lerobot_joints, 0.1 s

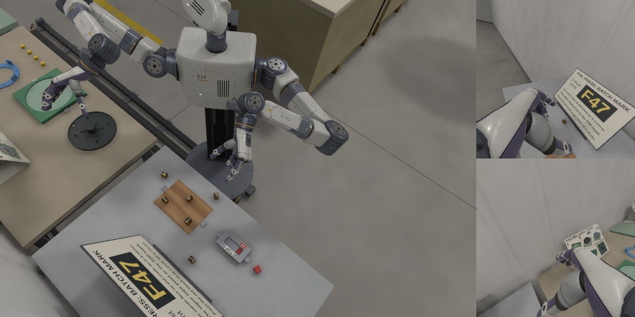R joints 28 123 8 134 77 -88 141, 412 -425 427, 74 -3 -67, 3 -100 9, 96, tips 15 -12 123, 21 106 124, 4 106 125, -13 107 122, -28 104 102. L joints 86 40 -57 131 50 -97 131, 513 70 339, 44 -64 -63, -82 -58 3, 56, tips 15 1 125, 15 -95 126, 6 -44 75, -10 -40 66, -22 -39 60. Torso joints 703. Base. Camera 1008 122 1251, -50 0 -86, -9 100 5
{"right_j1.pos": 27.5, "right_j2.pos": 123.3, "right_j3.pos": 8.3, "right_j4.pos": 133.7, "right_j5.pos": 77.2, "right_j6.pos": -87.7, "right_j7.pos": 141.4, "right_grip.pos": 100, "right_thumb_x.pos": 14.9, "right_thumb_y.pos": -12.0, "right_thumb_z.pos": 123.1, "right_index_x.pos": 21.1, "right_index_y.pos": 105.6, "right_index_z.pos": 124.2, "right_middle_x.pos": 3.9, "right_middle_y.pos": 106.3, "right_middle_z.pos": 125.3, "right_ring_x.pos": -12.5, "right_ring_y.pos": 106.7, "right_ring_z.pos": 121.6, "right_little_x.pos": -28.1, "right_little_y.pos": 104.4, "right_little_z.pos": 102.2, "left_j1.pos": 85.7, "left_j2.pos": 40.1, "left_j3.pos": -56.8, "left_j4.pos": 131.4, "left_j5.pos": 49.8, "left_j6.pos": -97.0, "left_j7.pos": 130.7, "left_grip.pos": 58, "left_thumb_x.pos": 15.3, "left_thumb_y.pos": 1.4, "left_thumb_z.pos": 124.6, "left_index_x.pos": 15.4, "left_index_y.pos": -94.8, "left_index_z.pos": 125.8, "left_middle_x.pos": 6.0, "left_middle_y.pos": -43.7, "left_middle_z.pos": 74.5, "left_ring_x.pos": -9.8, "left_ring_y.pos": -40.4, "left_ring_z.pos": 66.3, "left_little_x.pos": -21.7, "left_little_y.pos": -39.2, "left_little_z.pos": 60.0, "t1.pos": 702.6, "forward.pos": 0.0, "left.pos": 0.0, "turn_left.pos": 0.0}

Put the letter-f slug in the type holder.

{"right_j1.pos": 27.4, "right_j2.pos": 123.4, "right_j3.pos": 8.4, "right_j4.pos": 133.7, "right_j5.pos": 77.2, "right_j6.pos": -87.7, "right_j7.pos": 141.5, "right_grip.pos": 100, "right_thumb_x.pos": 14.9, "right_thumb_y.pos": -12.0, "right_thumb_z.pos": 123.1, "right_index_x.pos": 21.1, "right_index_y.pos": 105.6, "right_index_z.pos": 124.3, "right_middle_x.pos": 3.9, "right_middle_y.pos": 106.3, "right_middle_z.pos": 125.3, "right_ring_x.pos": -12.6, "right_ring_y.pos": 106.7, "right_ring_z.pos": 121.6, "right_little_x.pos": -28.1, "right_little_y.pos": 104.3, "right_little_z.pos": 102.2, "left_j1.pos": 84.4, "left_j2.pos": 42.7, "left_j3.pos": -55.2, "left_j4.pos": 129.7, "left_j5.pos": 54.9, "left_j6.pos": -90.8, "left_j7.pos": 121.4, "left_grip.pos": 43, "left_thumb_x.pos": 15.3, "left_thumb_y.pos": -9.0, "left_thumb_z.pos": 124.7, "left_index_x.pos": 15.4, "left_index_y.pos": -84.1, "left_index_z.pos": 125.8, "left_middle_x.pos": 6.0, "left_middle_y.pos": -43.9, "left_middle_z.pos": 74.6, "left_ring_x.pos": -9.8, "left_ring_y.pos": -40.6, "left_ring_z.pos": 66.5, "left_little_x.pos": -21.3, "left_little_y.pos": -39.8, "left_little_z.pos": 60.8, "t1.pos": 702.6, "forward.pos": 0.0, "left.pos": -0.1, "turn_left.pos": 0.0}
